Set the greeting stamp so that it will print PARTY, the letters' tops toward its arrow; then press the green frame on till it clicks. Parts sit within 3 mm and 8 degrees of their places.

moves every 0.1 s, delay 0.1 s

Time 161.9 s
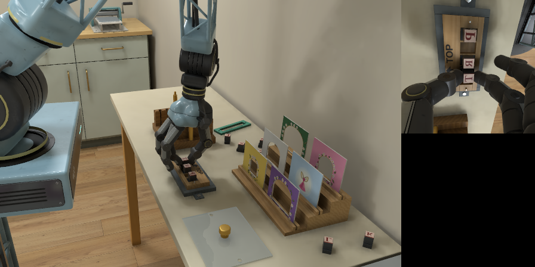C525 R488627489488599495407487466013t500481675i530550678m500517679r470551678e487464427

R500503499
hold
hold
Rt500500501m500496499
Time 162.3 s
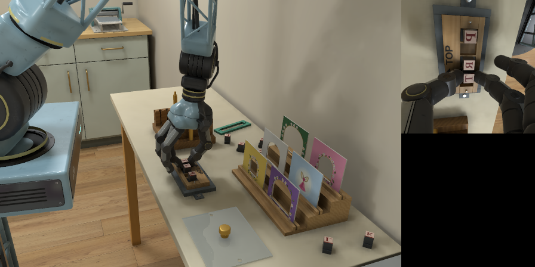C525 R488629488488599495407487466013t500481675i530550678m500517679r470551678e488464428

R500500500m500494499
Rt500493501i500488500m500503499r500488500
Rt500488500i500488501m500507499r500488501
Rt500486499i500488501r500489501
Rt500486498i500489500m500507499r500489500
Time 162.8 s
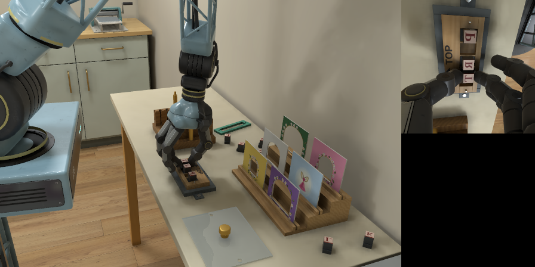C525 R488628488488599495407487466019t500478676i530542678m500520678r470542678e488464428

Rt500488499i500488500m500502501r500488500
Rt500495500i500488500m500499501r500488500
Rt500505502i500492500
Ri500496499r500495499
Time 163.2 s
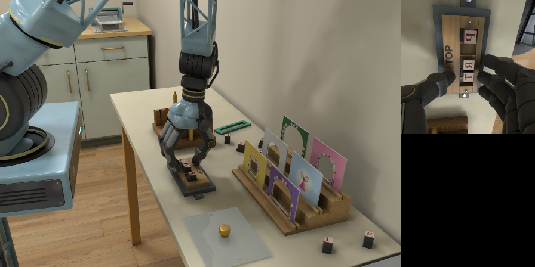C525 R488628488488599495407488466036t500466674i530529679m500525679r470529679e488464428

Rt500505501
hold
hold
R499495500t500502500m500501499
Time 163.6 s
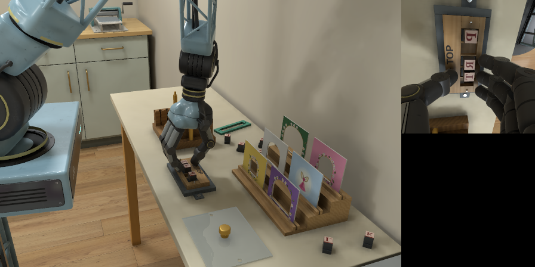C525 R488628488489599496407488466029t500471675i530525678m500524679r470524678e487464428

R499487500t500501500i500499500m500499499
R500473500t500507498i500496499m500496498r500496499
R504463503500502500500t500512496i500493498m500493498r500493498
R521467517501508496500t500501501i500501501m500502501r500500501
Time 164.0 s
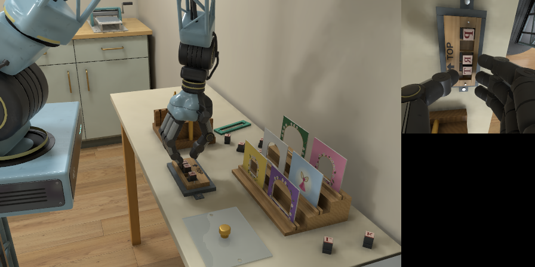C525 R488618489489599496406488467020t500477674i530521677m500520677r470521677e481459423

R539479532502515493500i500503501m500504501r500503501
R550491540502521490500
R553497538502525488500
R557499533501527486500
